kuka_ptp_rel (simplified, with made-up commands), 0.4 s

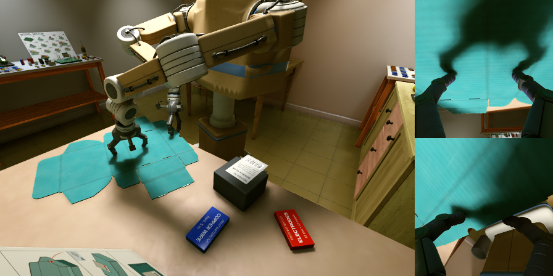R joints 77 8 -123 122 -46 -45 -40, 233 -47 -2, 19 33 -92, -62 -69 -37, 54, tips 0 -36 134, 0 35 135. L joints 80 4 -111 64 -43 11 -25, 439 4 18, 1 -43 -90, 100 3 0, 91, tips 0 53 146, 0 -54 146. Torso joints 548. Base. Camera 485 678 465, -43 -72 -54, -87 50 2

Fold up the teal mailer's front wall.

R: PTP_REL {A1 5.64, A2 -1.06, A3 5.49, A4 0.28, A5 -9.58, A6 7.52, A7 18.01}
L: PTP_REL {A1 -0.81, A2 -0.71, A3 -0.50, A4 -1.92, A5 0.53, A6 0.66, A7 -0.76}
L: GRIP(90.2)
L: SET_index({index_x 0.0, index_y 1.2, index_z 0.1})
